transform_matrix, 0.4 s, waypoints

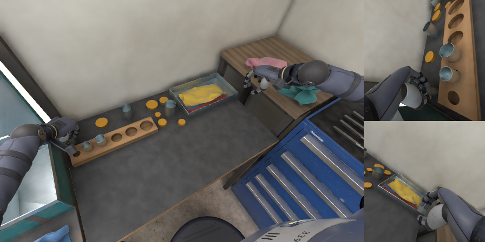R 559 -252 214, 21 4 -98, 96 19 21, 23, tips 15 28 125, 24 66 126, 6 65 125, -10 40 66, -21 39 60. L 639 469 46, 18 25 -95, -82 58 0, 16, tips 16 -30 124, 24 -60 125, 6 -61 125, -10 -41 59, -21 -40 53. Base. Camera 170 213 665, 55 -26 -80, -33 -94 8
right matrix: -0.195 0.959 0.206 0.559 0.981 0.190 0.042 -0.252 0.001 0.210 -0.978 0.214; gripper: 0.023; thumb: 0.015 0.028 0.125; index: 0.024 0.066 0.126; middle: 0.006 0.065 0.125; ring: -0.010 0.040 0.066; little: -0.021 0.039 0.060
left matrix: -0.551 -0.815 0.180 0.639 -0.775 0.579 0.253 0.469 -0.310 0.000 -0.951 0.046; gripper: 0.016; thumb: 0.016 -0.030 0.124; index: 0.024 -0.060 0.125; middle: 0.006 -0.061 0.125; ring: -0.010 -0.041 0.059; little: -0.021 -0.040 0.053
base: 0.000 0.000 0.000

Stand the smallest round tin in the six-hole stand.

right matrix: -0.196 0.958 0.208 0.560 0.981 0.191 0.043 -0.252 0.001 0.212 -0.977 0.213; thumb: 0.015 0.027 0.124
left matrix: -0.551 -0.815 0.179 0.640 -0.775 0.579 0.253 0.468 -0.310 0.001 -0.951 0.054; gripper: 0.001; thumb: 0.016 -0.047 0.119; index: 0.022 -0.051 0.123; middle: 0.006 -0.051 0.122; ring: -0.010 -0.041 0.057; little: -0.021 -0.041 0.051
